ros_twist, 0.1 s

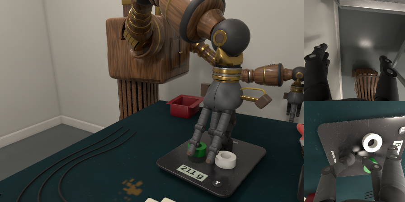R 573 -615 820, -1 -4 -100, -17 -98 4, 6, tips 0 -15 145, 23 87 141, 0 8 147, -23 88 141. L 699 237 605, 0 0 -100, 0 -100 0, 126, tips 0 76 145, 23 -74 147, 0 -74 147, -23 -74 147. Camera 710 -1102 1077, -53 79 -30, 84 55 -3

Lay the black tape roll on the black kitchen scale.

right_twist: {linear: {x: 0.000, y: 0.000, z: 0.000}, angular: {x: 0.00, y: 0.00, z: 0.00}}
right_gripper: {position: 0.007}
right_thumb: {thumb_x: 0.000, thumb_y: -0.016, thumb_z: 0.005}
right_index: {index_x: 0.000, index_y: 0.000, index_z: 0.000}
right_middle: {middle_x: 0.000, middle_y: 0.022, middle_z: 0.006}
right_ring: {ring_x: 0.000, ring_y: 0.000, ring_z: 0.000}
left_twist: {linear: {x: 0.000, y: 0.000, z: 0.000}, angular: {x: 0.00, y: 0.00, z: 0.00}}
left_gripper: {position: 0.126}
left_thumb: {thumb_x: 0.000, thumb_y: 0.000, thumb_z: 0.000}
left_index: {index_x: 0.000, index_y: 0.000, index_z: 0.000}
left_middle: {middle_x: 0.000, middle_y: 0.000, middle_z: 0.000}
left_ring: {ring_x: 0.000, ring_y: 0.000, ring_z: 0.000}
